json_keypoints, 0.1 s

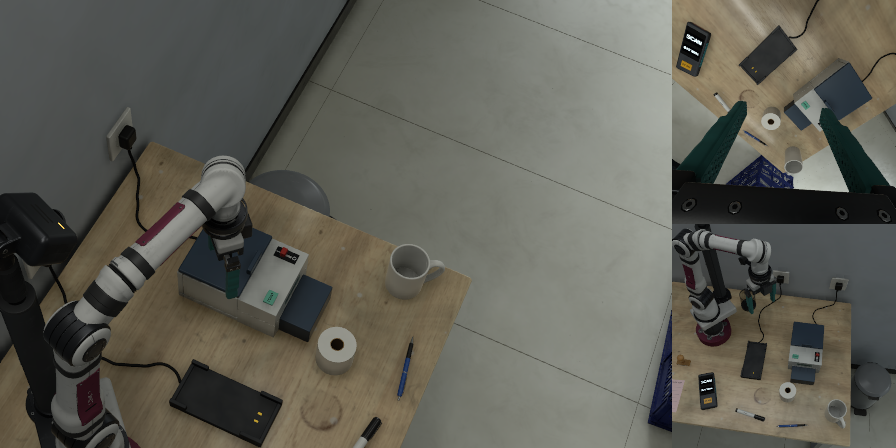R 265 129 1312, 0 0 -100, 1 100 0, 80. Camera 10 -639 2789, 26 45 -85, 93 -36 9
{"arm": {"points": [265.3, 129.7, 1431.9, 264.6, 79.4, 1312.0, 266.0, 179.4, 1311.8]}}

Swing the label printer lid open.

{"arm": {"points": [279.5, 149.5, 1397.9, 275.3, 99.4, 1278.0, 283.6, 199.1, 1277.8]}}
